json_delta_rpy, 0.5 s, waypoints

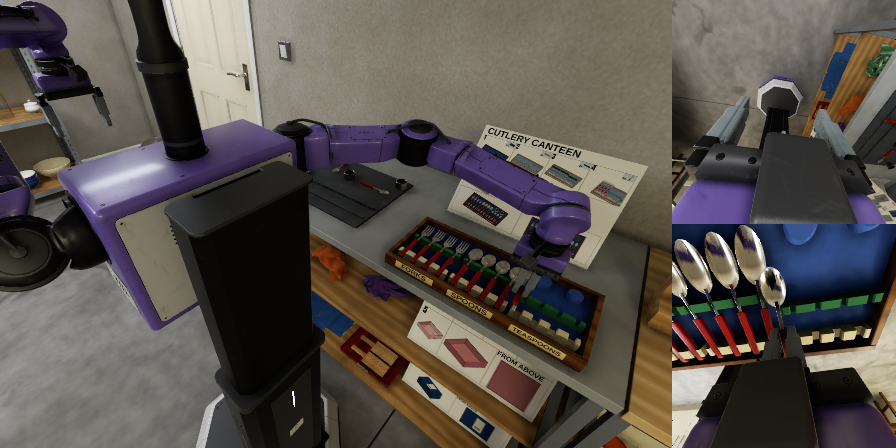R -456 -460 933, 1 2 -100, -100 -5 -1, 11. L 522 39 1182, 0 0 -100, 0 -100 0, 94. Base. Camera -465 210 1486, 52 -60 -60, -74 -67 3

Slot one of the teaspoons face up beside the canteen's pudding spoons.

{"right": {"position": {"x": -14.0, "y": 3.6, "z": -12.0}, "rotation": {"roll": -0.1, "pitch": 0.8, "yaw": -2.1}, "grip": 0.00}, "left": {"position": {"x": 1.2, "y": 0.5, "z": 0.3}, "rotation": {"roll": 0.0, "pitch": -0.1, "yaw": 0.0}}, "base": {"forward": 0.2, "left": 0.0, "turn_left": 0.0}}
